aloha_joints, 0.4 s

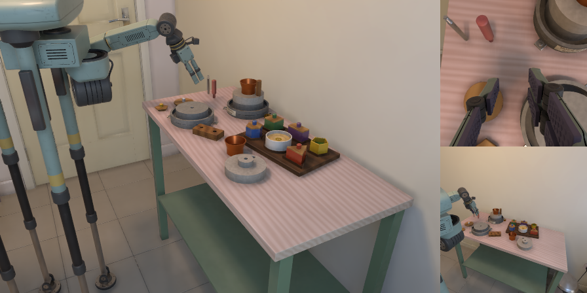R joints -109 92 69 123 93 84 -36, 582 331 144, 42 16 -89, 37 -93 0, 36. Torso joints 613. Base. Camera 475 -1202 650, 12 87 -48, 99 -14 0
[-1.908, 1.600, 1.210, 2.143, 1.621, 1.473, -0.623, 0.30, 0.613, 0.000, 0.000, 0.000]

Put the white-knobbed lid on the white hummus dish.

[-2.060, 1.497, 1.307, 2.146, 1.699, 1.428, -0.493, 0.30, 0.613, 0.000, 0.000, 0.000]
